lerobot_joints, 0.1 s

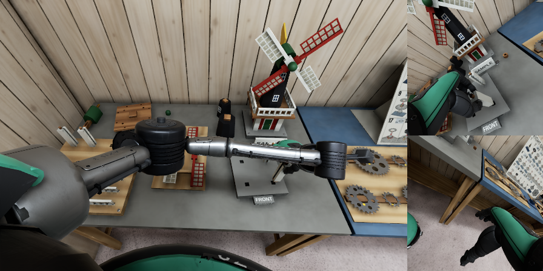R joints -48 -1 46 108 68 -51 -64, 115 -449 796, 1 1 -100, 100 0 1, 96, tips 15 -12 123, 21 106 124, 4 106 125, -13 107 122, -28 104 102. L joints 59 -5 -85 78 21 -98 100, 435 -131 964, 0 0 -100, -93 -36 0, 8, tips 15 -29 124, 16 -59 125, 6 -46 63, -10 -43 56, -22 -41 51. Torso joints 399. Base. Head 17 49. Camera 80 22 1454, 62 20 -76, 30 -96 0
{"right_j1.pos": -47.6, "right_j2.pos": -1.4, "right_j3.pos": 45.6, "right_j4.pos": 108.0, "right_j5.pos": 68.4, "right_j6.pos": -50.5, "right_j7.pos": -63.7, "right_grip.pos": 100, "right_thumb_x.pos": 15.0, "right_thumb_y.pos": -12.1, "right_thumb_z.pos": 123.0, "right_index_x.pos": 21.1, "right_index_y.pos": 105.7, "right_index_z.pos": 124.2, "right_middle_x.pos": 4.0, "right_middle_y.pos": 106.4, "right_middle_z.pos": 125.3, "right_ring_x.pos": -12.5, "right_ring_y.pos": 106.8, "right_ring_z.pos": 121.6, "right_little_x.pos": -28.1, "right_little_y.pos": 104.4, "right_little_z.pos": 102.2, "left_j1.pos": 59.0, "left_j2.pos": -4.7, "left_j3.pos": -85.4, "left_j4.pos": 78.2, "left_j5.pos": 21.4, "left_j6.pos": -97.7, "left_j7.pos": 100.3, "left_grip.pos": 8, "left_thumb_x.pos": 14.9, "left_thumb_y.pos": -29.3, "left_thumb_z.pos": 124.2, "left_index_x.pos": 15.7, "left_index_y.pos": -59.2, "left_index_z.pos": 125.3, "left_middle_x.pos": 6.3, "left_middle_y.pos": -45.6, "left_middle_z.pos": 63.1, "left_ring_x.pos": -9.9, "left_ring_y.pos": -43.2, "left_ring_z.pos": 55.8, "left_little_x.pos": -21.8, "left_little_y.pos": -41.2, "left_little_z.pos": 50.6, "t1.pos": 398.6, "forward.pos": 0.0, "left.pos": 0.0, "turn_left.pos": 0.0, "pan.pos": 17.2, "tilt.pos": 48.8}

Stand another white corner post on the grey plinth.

{"right_j1.pos": -47.5, "right_j2.pos": -1.4, "right_j3.pos": 45.5, "right_j4.pos": 107.8, "right_j5.pos": 68.5, "right_j6.pos": -50.5, "right_j7.pos": -63.8, "right_grip.pos": 100, "right_thumb_x.pos": 14.9, "right_thumb_y.pos": -12.0, "right_thumb_z.pos": 123.1, "right_index_x.pos": 21.1, "right_index_y.pos": 105.6, "right_index_z.pos": 124.3, "right_middle_x.pos": 3.9, "right_middle_y.pos": 106.3, "right_middle_z.pos": 125.3, "right_ring_x.pos": -12.6, "right_ring_y.pos": 106.7, "right_ring_z.pos": 121.6, "right_little_x.pos": -28.2, "right_little_y.pos": 104.3, "right_little_z.pos": 102.2, "left_j1.pos": 58.8, "left_j2.pos": -4.8, "left_j3.pos": -86.6, "left_j4.pos": 77.2, "left_j5.pos": 21.6, "left_j6.pos": -96.1, "left_j7.pos": 101.1, "left_grip.pos": 0, "left_thumb_x.pos": 17.3, "left_thumb_y.pos": -51.1, "left_thumb_z.pos": 117.3, "left_index_x.pos": 19.3, "left_index_y.pos": -38.9, "left_index_z.pos": 117.2, "left_middle_x.pos": 6.3, "left_middle_y.pos": -45.5, "left_middle_z.pos": 63.0, "left_ring_x.pos": -10.0, "left_ring_y.pos": -43.4, "left_ring_z.pos": 55.6, "left_little_x.pos": -21.4, "left_little_y.pos": -41.2, "left_little_z.pos": 50.5, "t1.pos": 399.0, "forward.pos": 0.2, "left.pos": 0.1, "turn_left.pos": 0.0, "pan.pos": 17.1, "tilt.pos": 48.7}
